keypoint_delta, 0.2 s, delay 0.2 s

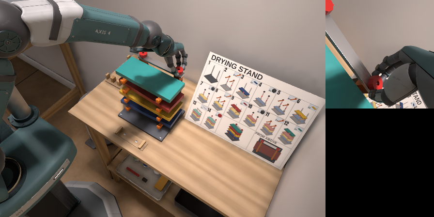R 60 618 656, 25 96 -15, 50 0 87, 23, tips 11 27 124, 25 64 125, 6 65 125. Base. Camera 874, 0 79 61, 100 -1 0

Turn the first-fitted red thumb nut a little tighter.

R529492483441510551441510512t508524492i497488495m499489495 B500500500
